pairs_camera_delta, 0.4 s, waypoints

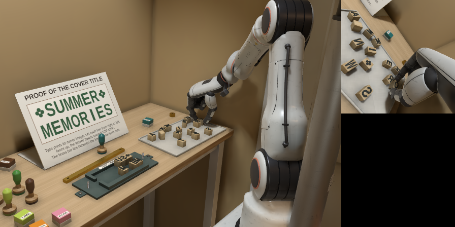R 120 19 1417, 2 81 58, -89 -25 38, 9, tips 22 45 176, 22 88 177, 9 62 98, -14 58 87, -30 57 79. Base. Camera 571, 5 -93 -37

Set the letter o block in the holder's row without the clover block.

position x=+1 y=-3 z=-1 grip=-9 thumb thumb_x=+0 thumb_y=+8 thumb_z=-2 index index_x=+1 index_y=-7 index_z=-2 middle middle_x=+0 middle_y=+0 middle_z=-6 ring ring_x=+0 ring_y=+2 ring_z=-7 little little_x=+0 little_y=+2 little_z=-5 | base forward=+0 left=+0 turn_left=+0.0
